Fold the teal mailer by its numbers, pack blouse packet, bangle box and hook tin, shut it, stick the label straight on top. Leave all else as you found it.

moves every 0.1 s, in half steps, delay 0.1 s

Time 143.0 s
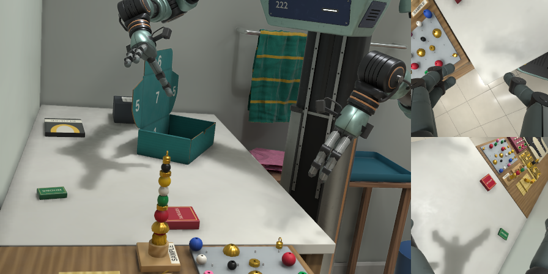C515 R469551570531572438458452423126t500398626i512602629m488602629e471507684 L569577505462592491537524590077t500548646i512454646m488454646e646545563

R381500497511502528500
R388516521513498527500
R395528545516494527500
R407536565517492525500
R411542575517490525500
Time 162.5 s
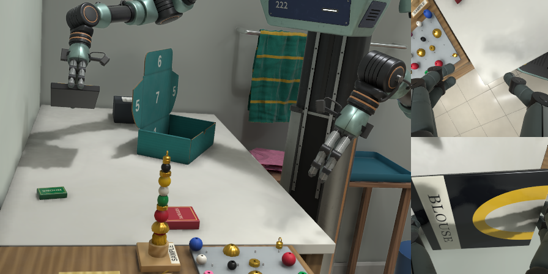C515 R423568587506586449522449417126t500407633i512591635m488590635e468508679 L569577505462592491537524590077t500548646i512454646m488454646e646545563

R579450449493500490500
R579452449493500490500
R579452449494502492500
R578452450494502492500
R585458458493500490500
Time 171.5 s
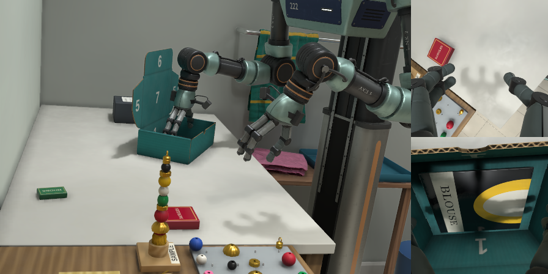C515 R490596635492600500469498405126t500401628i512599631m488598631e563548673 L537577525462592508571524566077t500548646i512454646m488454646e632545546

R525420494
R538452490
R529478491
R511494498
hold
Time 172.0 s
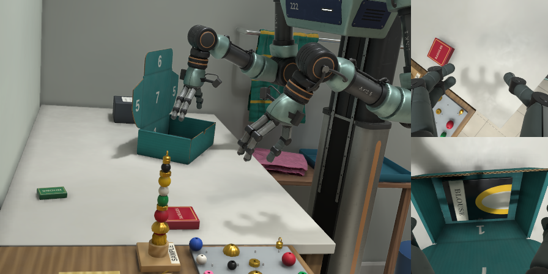C515 R496584633493600500469498405126t500401628i512599631m488598631e568548668 L538577525462592508571524566077t500548646i512454646m488454646e632545546

hold
hold
R502498501
Lt500501501i500499501m500499501
Lt500508502i500492502m500492502
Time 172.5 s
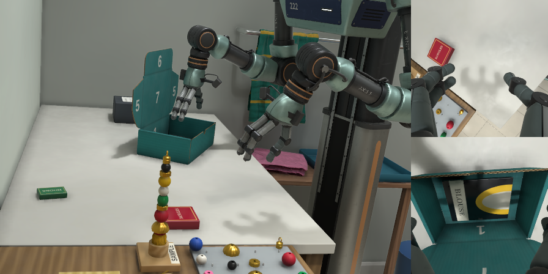C515 R496584633493600501469498405126t500401628i512599631m488598631e568548667 L537577525462592508571524566077t500548646i512454647m488454647e632545546

Lt500518502i500483502m500482502
Lt500521500i500481500m500481500
Lt500518498i500481498m500482498
Lm500488498
Lt500506499
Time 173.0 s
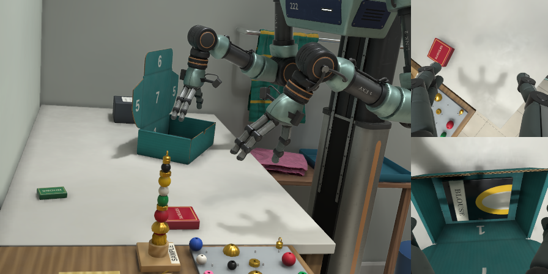C515 R496584633493600500469498405126t500401628i512599631m488598631e568548667 L537577525462592508571524566124t500572647i512430647m488430647e632545546

hold
Lt500501500
L491500497502492501500t500491500i500509500m500509500
L471506487504478500500t500487500i500512500m500512500
L447512476509460499500t500490499i500511500m500511500
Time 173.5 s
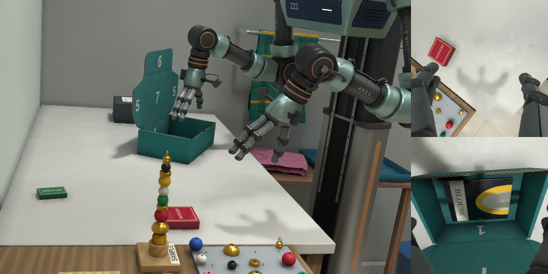C515 R496584633493600500469498405126t500401628i512599631m488598631e568548667 L536577524461592507568523569121t500570647i512432647m488431647e631545546

L427518467511446498500t500492499i500504500m500504500
L416520462514438497500t500497500i500503500m500504500
L410520460516434497500t500501500
L411520459516434497500t500500499
L413522459513432499500t500501500
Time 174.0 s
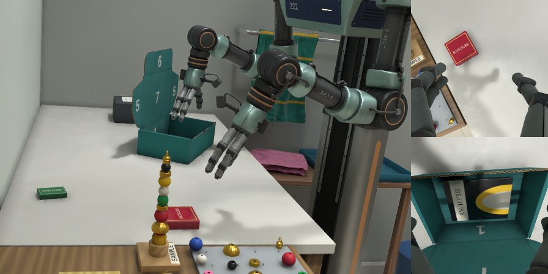C515 R495584633493600501469498405126t500401628i512599631m488598631e568548667 L515583515463593499525511596104t500562646i512440647m488441647e608549550

L416524462513436499500t500492501i500507501m500506501
L421532465513440499500t500498500i500502500m500501500
L446538474509458499500t500492501i500505501m500506501
L474540488504478500500t500502499i500497499m500498499
L497530497
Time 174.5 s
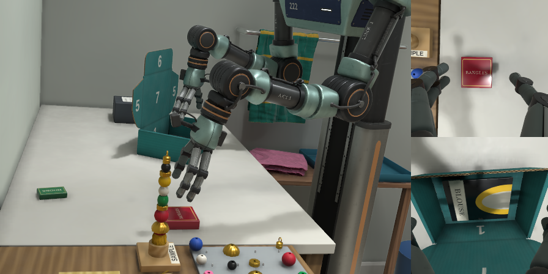C515 R495584633493600500469498405126t500401628i512599631m488598631e568548667 L496592506467594492477500597094t500556646i512445647m488445648e586544548

hold
hold
hold
L502500501
L502508501
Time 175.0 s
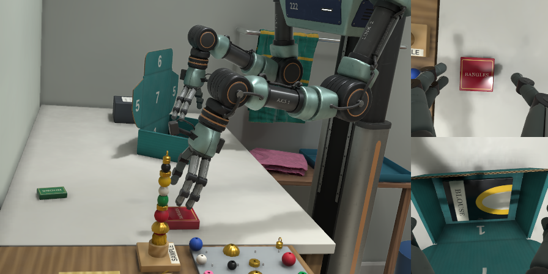C515 R496584633493600500469498405126t500401628i512599631m488598631e568548667 L496594506467594492475500597101t500559645i512441646m488442646e586544548

L504520501
L504534500
L504550500499498502500
L504550500
L504538500
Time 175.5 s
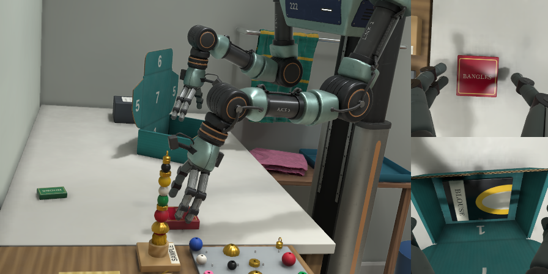C515 R496584633493600500469498405126t500401628i512599631m488598631e568548667 L497605505467594492475500597101t500559645i512441646m488442646e586545548

L500518500
L502506501
hold
L502498501
hold
Lt500493500i500506500m500506500
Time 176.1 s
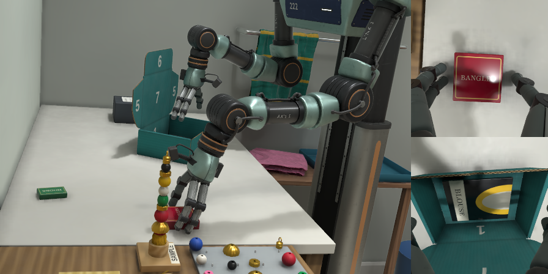C515 R496584633493600500469498405126t500401628i512599631m488598631e568548667 L497608505466594491475500597101t500559645i512441646m488442646e586545547

hold
Lt500495500i500506500m500506500
Li500506500m500506500
Li500506500m500506500
Lt500499500i500506500m500506500
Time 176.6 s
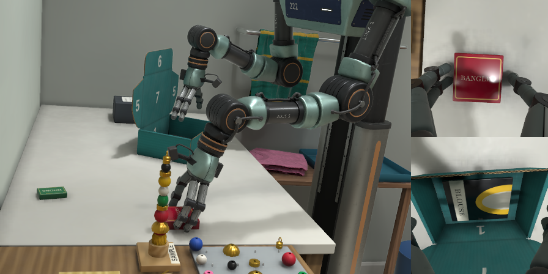C515 R496584633493600500469498405126t500401628i512599631m488598631e568548667 L497608505466594491475500597087t500553645i512449646m488450646e586544547

Lt500497500i500506500m500506500
Lt500496500i500506500m500506500
Lt500495500i500505500m500505500
Lt500496500i500505500m500505500
Lt500496500i500505500m500505500
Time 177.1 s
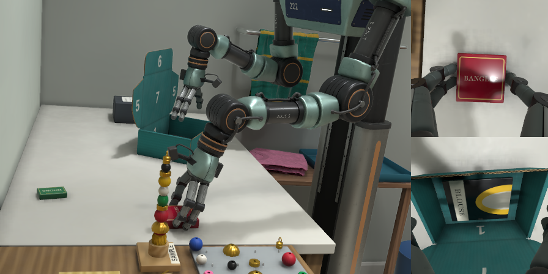C515 R496584633493600500469498405126t500401628i512599631m488598631e568548667 L497608505466594491475500597074t500549645i512458646m488458646e586544547

Lt500501500i500501500m500501500
Lt500496500i500502500m500503500
Lt500491500i500505500m500506500
Lt500487500i500508500m500508500
hold
Lt500488499i500510499m500510499
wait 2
L502492501i500510499m500510499
L502482501
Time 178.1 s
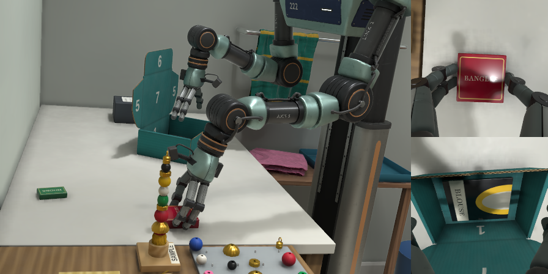C515 R496584633493600500469498405126t500401628i512599631m488598631e568548667 L497608505466594491475500597069t500546645i512460647m488460647e586544547

L502464501
L502450501
L502448501
L501460503
L501478503
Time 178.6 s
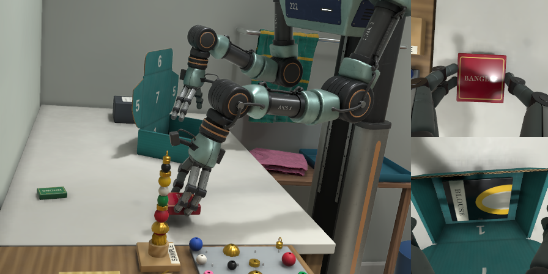C515 R496584633493600500469498405126t500401628i512599631m488598631e568548667 L497599505466594491475500597069t500546645i512460647m488460647e587545548

L500490500
hold
hold
L512490515500514500500
L523482530500528500500
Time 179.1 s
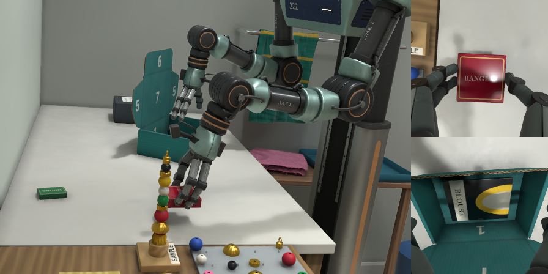C515 R496584633493600500469498405126t500401628i512599631m488598631e568548667 L497596505466594491475500597069t500546645i512460647m488460647e587545548

L535472545500542500500
L542466554500552500500
L544462561500560500500
L544464561500560500500
L544464561501560498500
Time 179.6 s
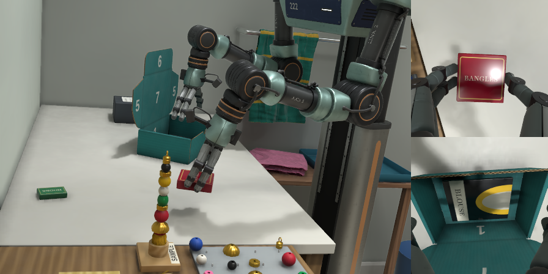C515 R496584633493600500469498405126t500401628i512599631m488598631e568548667 L505589517466594504513500599069t500546645i512460647m488460647e594547551

L541466558501556498500
L535470549500548500500
L527476538500536500500
L514486520500520500500
hold
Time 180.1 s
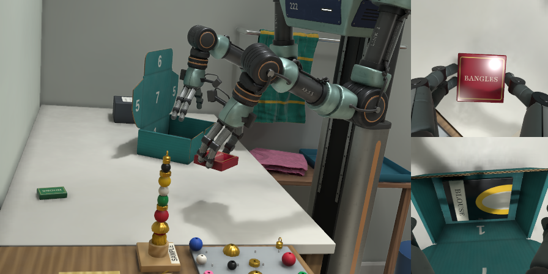C515 R496584633493600500469498405126t500401628i512599631m488598631e568548667 L515581531471594519556501583069t500546645i512460647m488460647e599548556

L502500501503500499500
hold
hold
hold
B500501496
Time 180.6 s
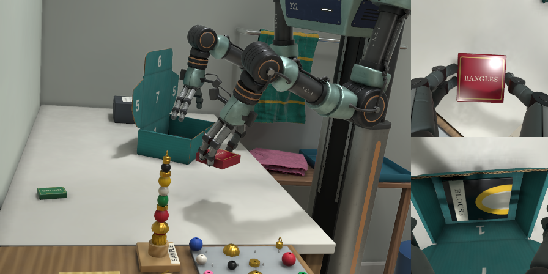C515 R496584633493600500469498405126t500401628i512599631m488598631e568548667 L515581532472594521559500581069t500546645i512460647m488460647e599548556

B499502489
B499504480
B498505471
B498507463
B497508456
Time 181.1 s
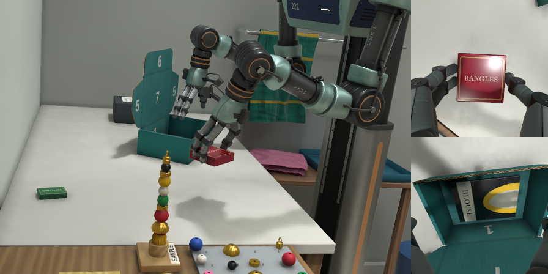C515 R499584640493600501462498408126t500401628i512599631m488598631e574548668 L510581537474594523565500576069t500546645i512460647m488460647e595548555

B497509449
B496510442
B496512437
B496513431
B496514426
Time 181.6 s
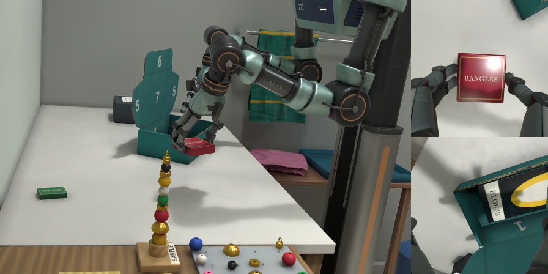C515 R508584655493600502445498417126t500401628i512599631m488598631e585548668 L499581552479594527578500562069t500546645i512460647m488460647e587548553

B496514423
B495515420
B495515418
B495515417
B496515416
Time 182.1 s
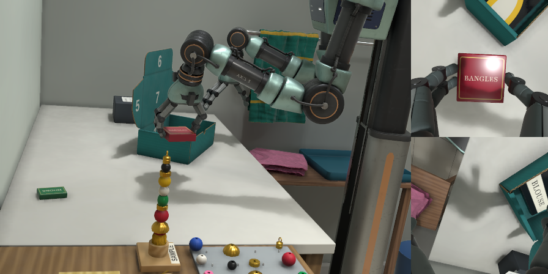C515 R529584675494600504421498439126t500401628i512599631m488598631e609548662 L488581580489594532594500534069t500546645i512460647m488460647e571548553

B495516415
B495516417
B495515419
B496514421
B496514424
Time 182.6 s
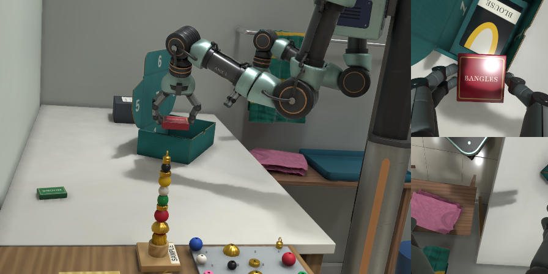C515 R555584686496600506406498465126t500401628i512599631m488598631e626548650 L487581608499594534600500504069t500546645i512460647m488460647e557548558

B496514427
B496512434
B496511439
B496510445
B497509451
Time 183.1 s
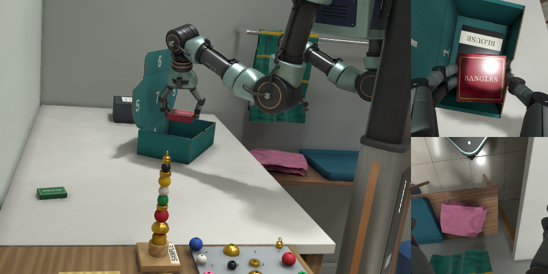C515 R576584690497600507401498488126t500401628i512599631m488598631e637548638 L491581630507594534598500480069t500546645i512460647m488460647e548548564

B498507459
B498506467
B498505476
B499503484
B500501492
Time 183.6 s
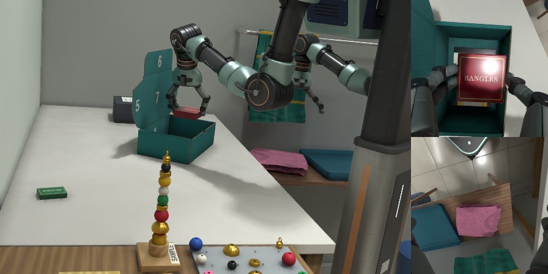C515 R586584690498600507400498499126t500401628i512599631m488598631e641548632 L495581639511594533595500470069t500546645i512460647m488460647e545548568

hold
hold
hold
hold
L484506500
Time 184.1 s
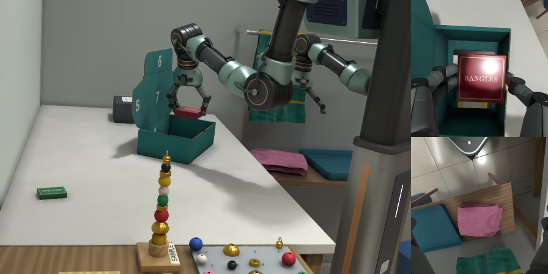C515 R586584690498600507400498500126t500401628i512599631m488598631e641548631 L495581640511594533595500469069t500546645i512460647m488460647e544548568

L470518502
L476538502500498500500
L490556500
L500564500
L503562500
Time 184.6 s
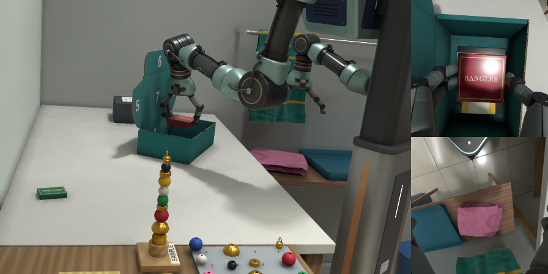C515 R586584690498600507400498500126t500401628i512599631m488598631e641548631 L491590641511594533595499470069t500546645i512460647m488460647e541548567

L504552498
L501538498
L501526498
L501518498
L501510498
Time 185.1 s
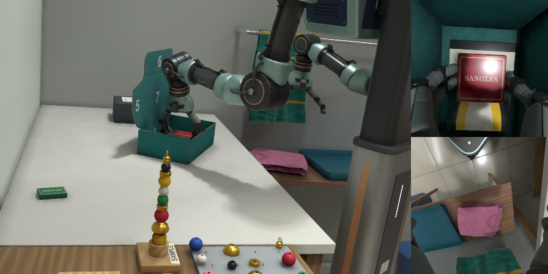C515 R586584690498600507400498500126t500401628i512599631m488598631e641548631 L491603641511594533595500470069t500546645i512460647m488460647e542548566

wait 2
Lt500494500i500505500m500505500
Lt500500501i500500501m500501500
Lt500501500i500498500m500498500
Lt500502500i500497500m500497500
Lt500503500i500496500m500496500
Lt500507500i500491500m500489500
Lt500507500i500491500m500487500
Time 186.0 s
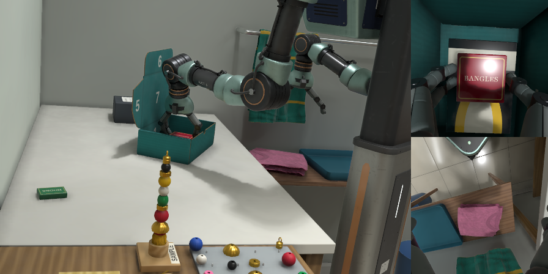C515 R587584690498600507400498500126t500401628i512599631m488598631e641548631 L491603641511594533595500470077t500550646i512456647m488457646e542548566

Lt500502500m500487500
hold
hold
Lm500502500
Lm500504500
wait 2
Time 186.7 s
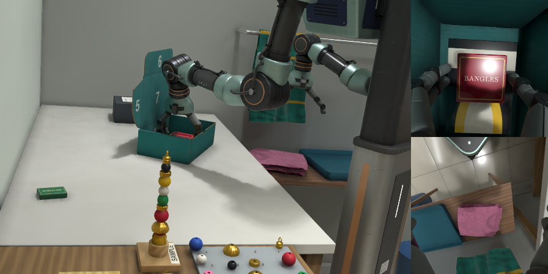C515 R586584690498600507400498500126t500401628i512599631m488598631e641548631 L491603641511594533595500470090t500554646i512448647m488446647e542548566

L501490498
L501480498m500501500
L501456498
L501434498
L505414497
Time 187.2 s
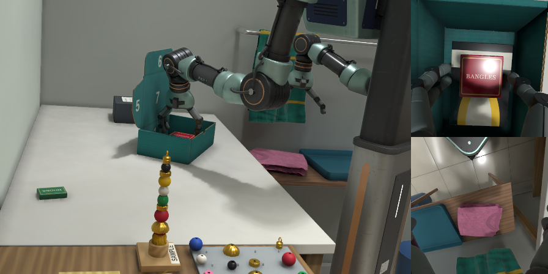C515 R586584690498600507400498500126t500401628i512599631m488598631e641548631 L491595641511594533595500470089t500554646i512448647m488447647e541548566

L512410494
L526434493
L536460490
L527482491
hold
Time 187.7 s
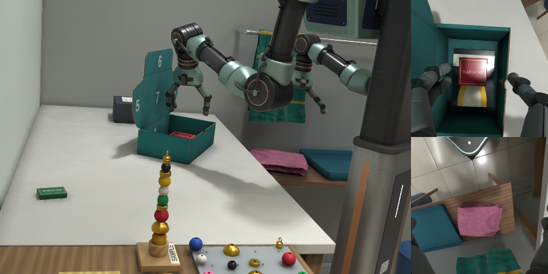C515 R586584690498600507400498500126t500401628i512599631m488598631e641548631 L496580639511594533595500470089t500554646i512448647m488447647e544548567

hold
hold
L501498498
hold
L500498484t500498500i500501500m500502500
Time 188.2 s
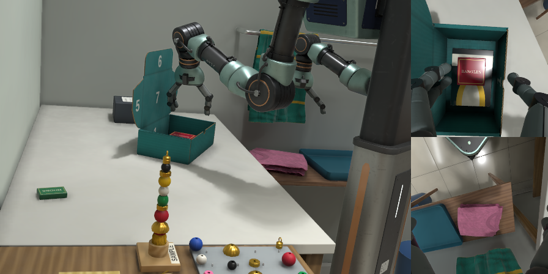C515 R586584690498600507400498500126t500401628i512599631m488598631e641548631 L496580639511594533595500470089t500554646i512448647m488447647e545548567

L489498459496498499500t500493500i500504500m500505500
L478500427491496495500t500498500i500501500m500502500
L469498400489494494500t500494500i500505500m500505500
L464498383488494493500t500503500i500499500m500499500
L464498378486494492500t500503500
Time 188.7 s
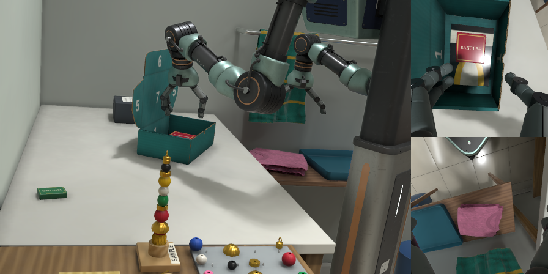C515 R586584690498600507400498500126t500401628i512599631m488598631e641548631 L491580619513596526596494474080t500549646i512452647m488451647e533546545

L461500381488492493500
L454502383488488496500
L445504388488484499500
L436506394490480500500
L430508402490478503500
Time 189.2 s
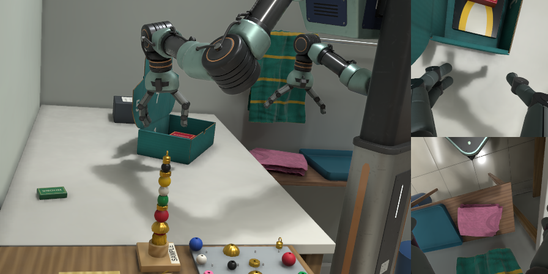C515 R586584690498600507400498500126t500401628i512599631m488598631e641548631 L479581591514597518598488485085t500552646i512450647m488450647e516528517

L426508404490476503500
L426508404492476504500
L424508402491476505500
L424508402491476505500
L426508404491476505500
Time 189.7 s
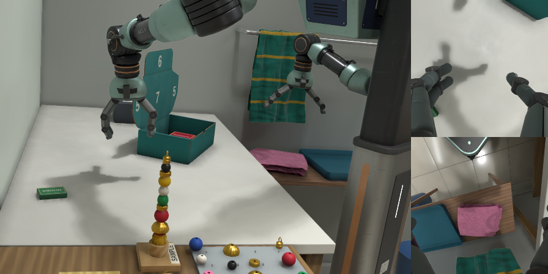C515 R586584690498600507400498500126t500401628i512599631m488598631e641548631 L458584565508599512599491508085t500552646i512450647m488450647e503500502

L427508405491476505500
L426510404491474505500
L426510404492474504500
L426510404489476504500
L427512408489478504500
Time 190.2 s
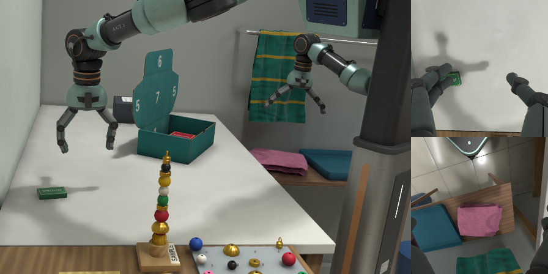C515 R586584690498600507400498500126t500401628i512599631m488598631e641548631 L437587539503600506595495531085t500552646i512449647m488450647e500494502

L431520413491478505500
L451530436492482504500
L479540468
L497532495
L503516502
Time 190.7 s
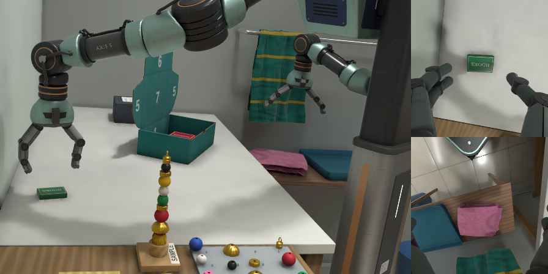C515 R586584690498600507400498500126t500401628i512599631m488598631e641548631 L424595522501600501590499544086t500552646i512449647m488449647e498508512

hold
hold
hold
hold
hold
L503494502
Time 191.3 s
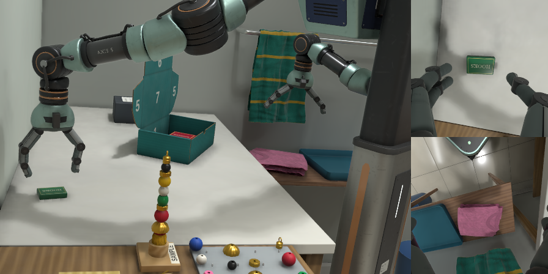C515 R586584690498600507400498500126t500401628i512599631m488598631e641548631 L424596523500600500590500544086t500552646i512449647m488449647e498510513

hold
hold
L503498500
hold
L503500500
L503512502
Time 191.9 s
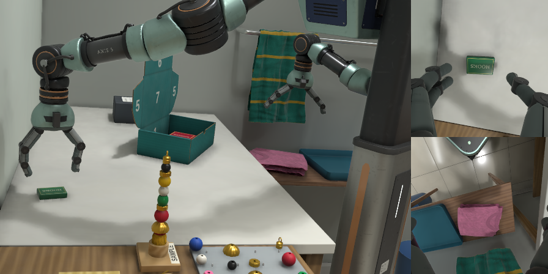C515 R586584690498600507400498500126t500401628i512599631m488598631e641548631 L424596523500600500590500544086t500552646i512449647m488449647e498510513

L503526502
L503542502
L505552504
L505544504
L504528501
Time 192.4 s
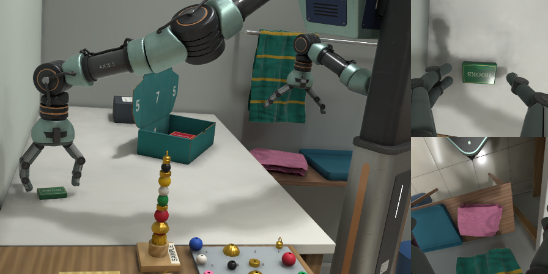C515 R586584690498600507400498500126t500401628i512599631m488598631e641548631 L425607524500600500590500544086t500552646i512449647m488449647e497516522

L503510500
hold
hold
hold
Lt500495500i500504500m500504500
Lt500494500m500505500
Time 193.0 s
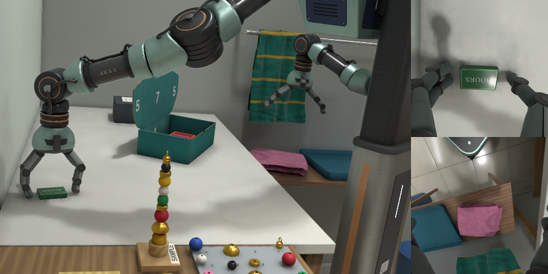C515 R586584690498600507400498500126t500401628i512599631m488598631e641548631 L425609524500600500590500544085t500552646i512449647m488450647e497517523

Li500504500m500505500
Li500505500m500505500
Lm500505500
Lt500499500i500505500m500505500
Lt500498500i500505500m500505500
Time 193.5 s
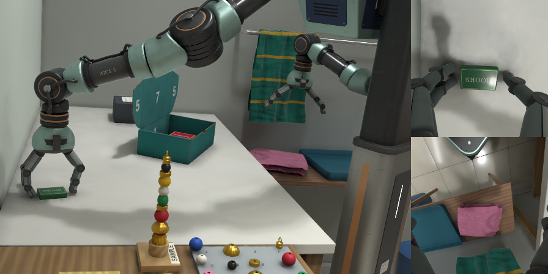C515 R586584690498600507400498500126t500401628i512599631m488598631e641548631 L425609524500600500590500544073t500546646i512455647m488457646e497517523

Lt500497500i500505500m500505500
Lt500496500i500505500m500505500
Lt500496500i500505500m500505500
Lt500495500i500505500m500505500
Lt500495500i500505500m500505500
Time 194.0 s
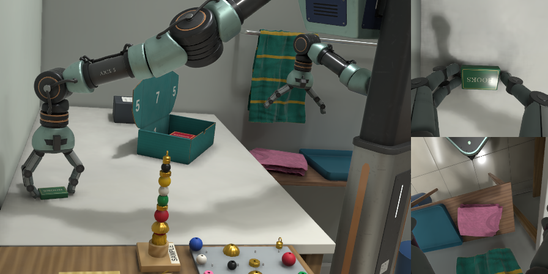C515 R586584690498600507400498500126t500401628i512599631m488598631e641548631 L425609524500600500590500544060t500541646i512462647m488465647e497517523

Lt500495500i500505500m500505500
Lt500501500i500505500m500499500
Lt500499500i500501500m500501500
Lt500495499i500503499m500504499
Lt500489498i500505499m500507499
L503498500t500487498i500508499m500509499
Li500508499
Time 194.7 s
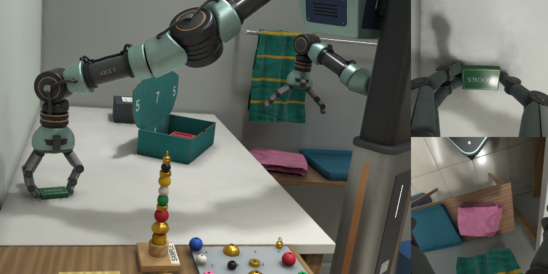C515 R586584690498600507400498500126t500401628i512599631m488598631e641548631 L425609524500600500590500544055t500538645i512465647m488466647e497517523

Li500509499m500510499
Lt500488498
Lm500510498
hold
L503496500
L503490500
L503482500
L503464500
L503450500
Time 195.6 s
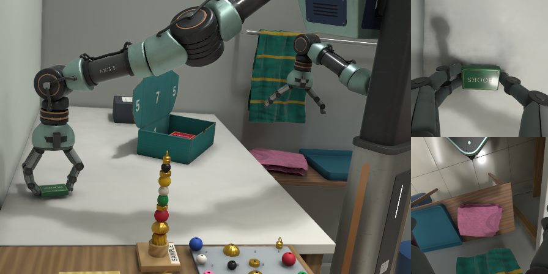C515 R586584690498600507400498500126t500401628i512599631m488598631e641548631 L425607524500600500590500544055t500538645i512466647m488466647e497516522

L503450500
L504460501
L504476501
hold
hold
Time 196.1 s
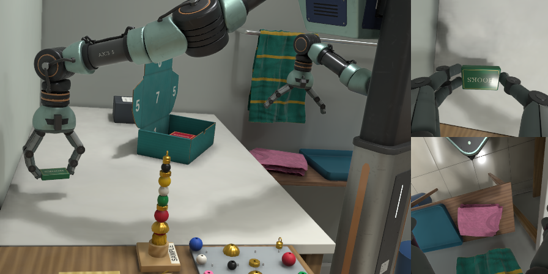C515 R586584690498600507400498500126t500401628i512599631m488598631e641548631 L425597524500600500590500544055t500538645i512466647m488466647e499511514

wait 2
L503496500
hold
L502496497
hold
L503496500
hold
L503492500
L503472500
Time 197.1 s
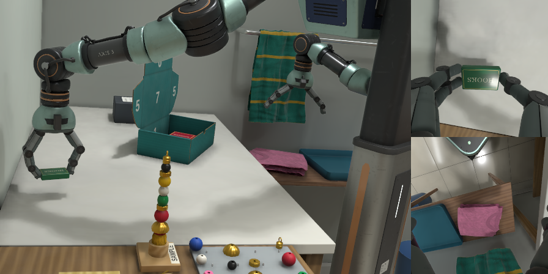C515 R586584690498600507400498500126t500401628i512599631m488598631e641548631 L425597523500600500590500544055t500538645i512466647m488466647e499510514

L505448504500502500500
L521436522500508500500
L540438546501514498500
L560458570500518497500
L571482584501522496500
